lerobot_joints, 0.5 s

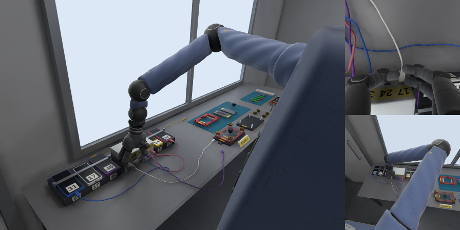R joints 97 28 -119 109 -56 -3 82, 696 -51 48, 4 14 -99, 4 99 14, 6, tips 0 -17 159, 15 8 161, -15 15 160. Torso joints 741. Base. Camera 39 439 707, 59 -68 -44, -74 -67 4
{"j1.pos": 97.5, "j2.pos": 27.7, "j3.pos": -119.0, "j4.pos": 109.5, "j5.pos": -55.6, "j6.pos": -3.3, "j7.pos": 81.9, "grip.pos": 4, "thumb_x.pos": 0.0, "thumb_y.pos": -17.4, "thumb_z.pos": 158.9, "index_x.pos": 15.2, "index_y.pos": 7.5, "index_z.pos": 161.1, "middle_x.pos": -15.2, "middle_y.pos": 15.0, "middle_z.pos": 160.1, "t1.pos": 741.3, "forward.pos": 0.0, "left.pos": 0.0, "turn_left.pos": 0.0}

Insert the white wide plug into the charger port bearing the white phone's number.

{"j1.pos": 97.3, "j2.pos": 27.6, "j3.pos": -118.9, "j4.pos": 108.5, "j5.pos": -55.6, "j6.pos": -2.9, "j7.pos": 81.3, "grip.pos": 0, "thumb_x.pos": 0.0, "thumb_y.pos": 2.4, "thumb_z.pos": 146.2, "index_x.pos": 15.2, "index_y.pos": -10.1, "index_z.pos": 149.5, "middle_x.pos": -15.2, "middle_y.pos": -0.6, "middle_z.pos": 151.4, "t1.pos": 741.3, "forward.pos": 0.1, "left.pos": 0.0, "turn_left.pos": 0.0}
